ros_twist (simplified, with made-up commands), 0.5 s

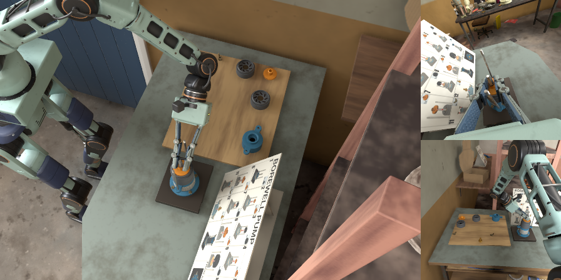R 580 -104 968, -3 -79 -62, -100 4 -1, 18. Base. Camera 799 -537 2054, -13 43 -89, 97 25 -2

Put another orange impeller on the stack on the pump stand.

twist: {linear: {x: 0.000, y: 0.000, z: 0.005}, angular: {x: 0.01, y: 0.01, z: 0.00}}
gripper: {position: 0.030}
cmd_vel: {linear: {x: 0.000, y: 0.000}, angular: {z: 0.000}}
